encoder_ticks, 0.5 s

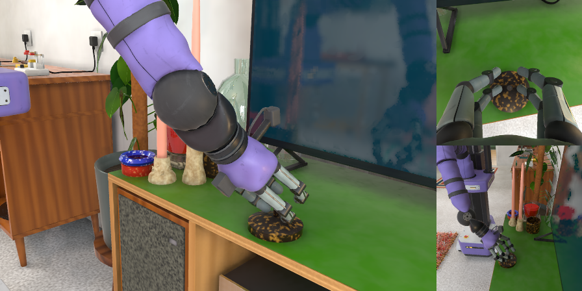R joints -11 71 16 80 -110 -28 139, 610 375 45, 11 71 -70, 99 -15 0, 27, tips 18 -22 147, 18 22 147, -18 22 147, -18 -22 147. Torso joints 463. Camera 929 -107 290, -67 70 -26, 72 69 3
1928,2853,2231,2962,801,1730,3628,27,18,-22,147,18,22,147,-18,22,147,-18,-22,147,463

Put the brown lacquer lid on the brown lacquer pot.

1928,2853,2231,2962,801,1729,3628,6,18,-10,147,18,11,147,-18,13,147,-18,-12,147,463
